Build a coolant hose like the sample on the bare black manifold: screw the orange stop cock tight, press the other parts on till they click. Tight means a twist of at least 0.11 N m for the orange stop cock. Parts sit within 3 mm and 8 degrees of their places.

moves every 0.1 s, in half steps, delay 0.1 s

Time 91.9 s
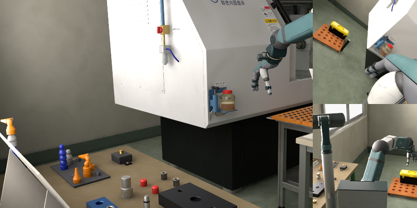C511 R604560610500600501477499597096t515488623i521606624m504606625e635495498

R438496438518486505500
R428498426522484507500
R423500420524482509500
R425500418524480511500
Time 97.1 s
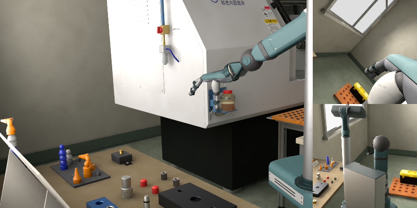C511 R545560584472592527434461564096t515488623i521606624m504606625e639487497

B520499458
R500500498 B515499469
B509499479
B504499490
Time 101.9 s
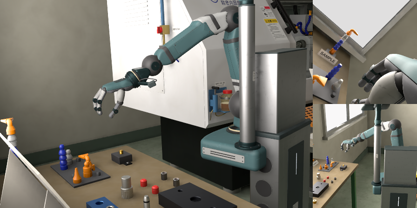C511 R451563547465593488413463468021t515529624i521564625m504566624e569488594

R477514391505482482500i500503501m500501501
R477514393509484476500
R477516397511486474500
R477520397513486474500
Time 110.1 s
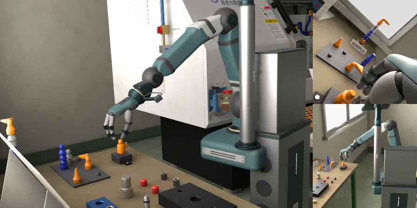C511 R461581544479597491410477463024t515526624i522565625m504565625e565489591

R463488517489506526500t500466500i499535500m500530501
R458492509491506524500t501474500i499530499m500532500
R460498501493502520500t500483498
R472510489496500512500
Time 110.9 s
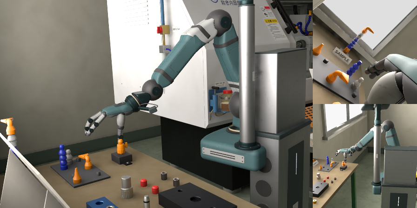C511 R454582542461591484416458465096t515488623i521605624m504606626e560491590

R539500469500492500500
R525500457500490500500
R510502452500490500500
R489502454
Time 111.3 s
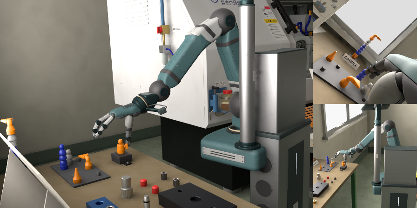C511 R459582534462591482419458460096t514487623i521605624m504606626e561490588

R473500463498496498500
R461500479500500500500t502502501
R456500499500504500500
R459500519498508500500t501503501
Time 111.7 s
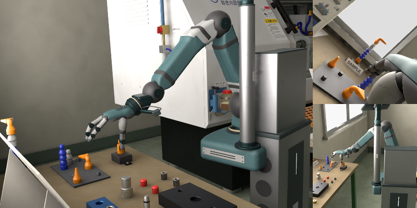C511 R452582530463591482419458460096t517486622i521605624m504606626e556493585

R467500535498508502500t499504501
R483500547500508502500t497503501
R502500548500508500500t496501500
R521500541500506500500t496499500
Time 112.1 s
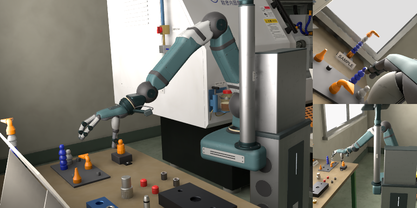C511 R448582538461591483416458465096t517491624i521605624m504606626e555492587

R537502529t496498499
R544500511502498500500t497497499
R544500493502494500500t499496499
R537500473500492500500
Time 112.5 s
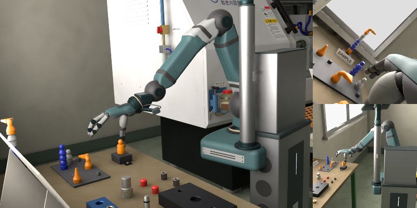C511 R456582541461591483417458464096t513490623i521605624m504606626e561490590

R525500457500490500500t501496499
R506502452500490500500t502497499
R490500452500492498500t503498500
R473500465t504500500
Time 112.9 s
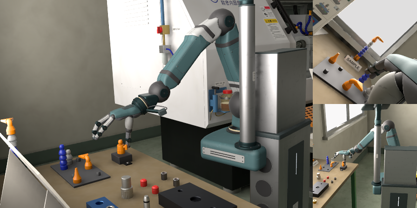C511 R458583532462591481419458459096t513484622i521605624m504606626e560491587

R459500479498500500500
R454500501498504502500t502504502
R459502519500506500500t501505502
R471500537500508500500t499505502
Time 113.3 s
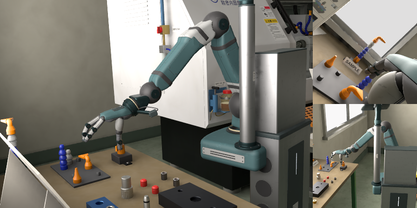C511 R451583530462591481418458460096t519485622i521605624m504606626e555493585

R483500547500510502500t496504501
R504500548500508502500
R521500541500506500500t496500500
R537500527500502500500t496498499
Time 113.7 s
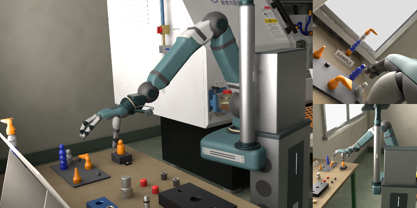C511 R449583540461591484416458466096t517492624i521605624m504606626e556492588

R544500511500498500500t497496499
R544500489502494500500t498495499
R537502471502492500500t500495499
R523500457500490500500
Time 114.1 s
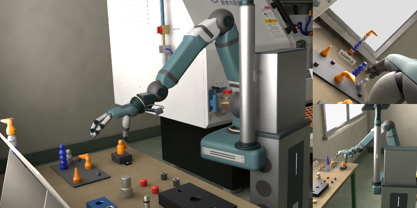C511 R457583540461591483417458463096t512489623i521605624m504606626e561490589

R508500452500490500500t502498500
R489500454t503498500
R471500465t504500500
R459502481t504502501
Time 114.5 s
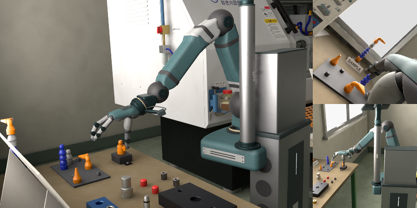C511 R456583530462591481419458459096t514484622i521605624m504606626e558492586

R456500499500504500500
R459500521500508500500t502504502
R467500537498510500500t499505502
R485500546500510502500t496503501
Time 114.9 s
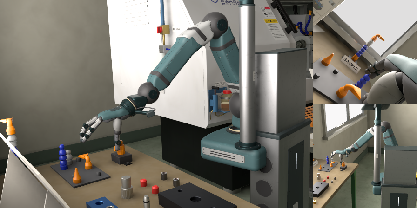C511 R448583533462591482417458463096t520487623i521605624m504606626e554493586

R505500546500508502500t495502501
R519500537t495500500
R529502525t496498499
R526500513t497496499
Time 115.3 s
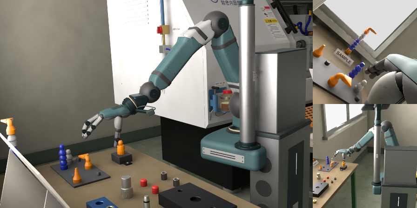C511 R451583541461590484416457466096t515491624i521605624m504606626e557492588

R522500505
R512500500t500496499
hold
Rt501497499
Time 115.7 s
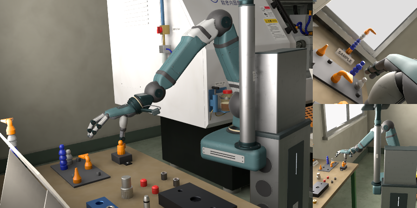C511 R454583541461590483416457466096t513489623i521605624m504606626e559491589

hold
Rt502497499
hold
Rt503497499
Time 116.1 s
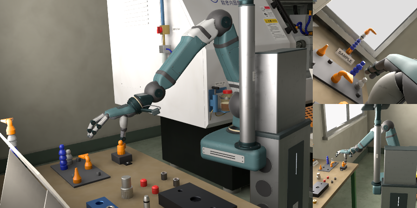C511 R454583541461591484416458466096t513488623i521605624m504606626e559491589

hold
Rt503497499
R502500502500500500500
Rt503497499
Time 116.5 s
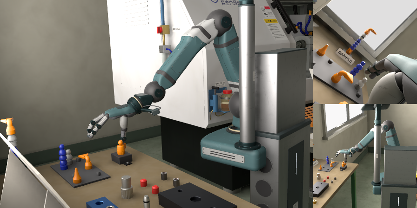C511 R454583541461591484416458465096t514488623i521605624m504606626e559491589

R502500502t503498499
R506500500t503498499
R510500498500498500500t505498499
R514500496t504499499
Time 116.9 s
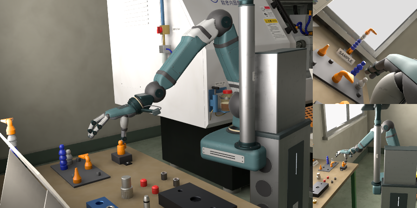C511 R455583541461591484417458465096t514490623i521605624m504606626e560491589

R514498496
R512498496t506498499
R510498494500498500500t505498500
R510496492t509497500
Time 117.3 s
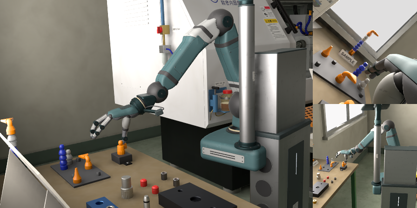C511 R457584539461590483417457463096t511493623i521605624m504606626e561490589

R510496492t508497499
R508498492498500498500t509497499
R500498502500500500500
R498498506500502500500
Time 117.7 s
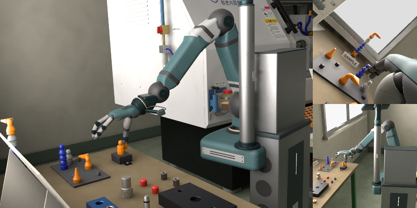C511 R458584538461590483418457461096t506493622i521605624m504606626e561490589

hold
hold
hold
Rt511498500
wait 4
R502496502496502498500
R504496498496502496500
R506496496496502496500t511498500
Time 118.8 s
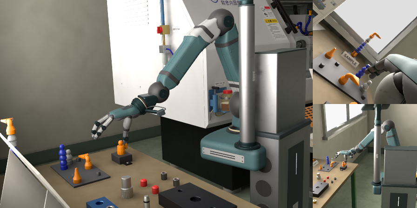C511 R458583538461591483418458462096t507493623i521605624m504606626e561490589

R506496494
R504496492498500498500t513498500
R502496490t514498500
R502496492498500498500t517498501
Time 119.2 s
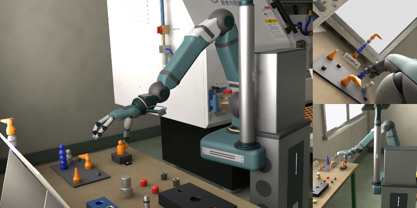C511 R459583536462591482418458461096t501494622i521605624m504606626e561490589

R502498498500500500500
R500496504498502500500
hold
Rt524500503
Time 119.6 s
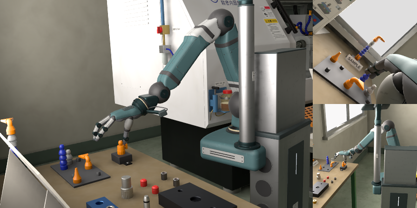C511 R459584534462591482419458459096t493493620i521605624m504606626e561490588

Rt522500503
Rt526499503
Rt526499503
hold
R493492516496508496500t524511506i500487501m500491499
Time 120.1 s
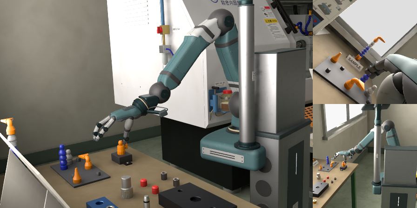C511 R460584534462591482419458459096t492493620i521605624m504606626e561490588

R487488528494512496500t523512505i500485501m500489499
R483478543494514498500i500487500m500488500
R480462551496514498500i500489500m500487500
R467452543498512498500t512493501i500488500m500487500
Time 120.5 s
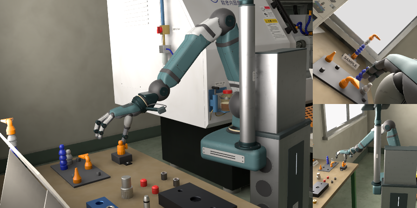C511 R458580539462591482417458464072t510502624i521588625m504591625e563490590

R444444514498508498500i500488500m500488500
R423454484500504498500t501492500i500489500m500488500
R409468469i500495500m500490500
R403480463i500496500m500495500
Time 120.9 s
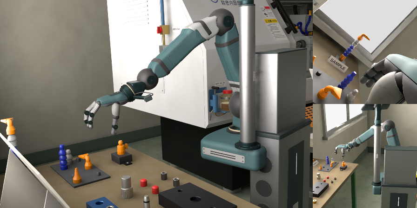C511 R443570537463591483415459467066t515493625i521574625m504575625e557491588

R403490459500500500500t500501500i500499500m500501500
R409502459t500506501i500496499m500501500
R421510462t500507500i500499500m500498500
R439516470t500510499
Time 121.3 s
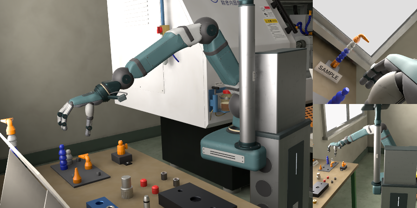C511 R424570529464592483414460467059t515498625i521571625m504575625e542499582

R461518481500500502500t500508499
R482518489t500509499
Rt500512500
Rt500513500
